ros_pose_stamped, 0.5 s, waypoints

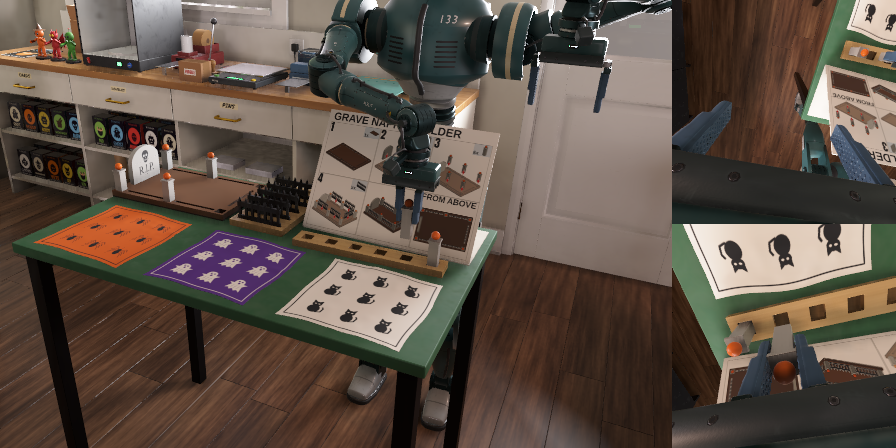R 481 111 118, 0 -1 -100, 4 -100 1, 25. L 374 371 373, 0 0 -100, 0 -100 0, 110. Base. Camera 1599 457 634, -82 -38 -42, -43 90 2
right_pose: {position: {x: 0.4812, y: 0.1107, z: 0.1179}, orientation: {x: 1.000, y: 0.018, z: 0.000, w: 0.003}}
right_gripper: {position: 0.0248}
left_pose: {position: {x: 0.3741, y: 0.3712, z: 0.3734}, orientation: {x: -1.000, y: -0.001, z: 0.000, w: 0.000}}
left_gripper: {position: 0.1100}
base: {forward: 0.0000, left: 0.0000, turn_left: 0.000}

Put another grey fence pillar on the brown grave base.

right_pose: {position: {x: 0.4757, y: -0.0817, z: 0.1378}, orientation: {x: 1.000, y: 0.014, z: 0.000, w: 0.003}}
right_gripper: {position: 0.0001}
left_pose: {position: {x: 0.3740, y: 0.3710, z: 0.3734}, orientation: {x: -1.000, y: -0.001, z: 0.000, w: 0.000}}
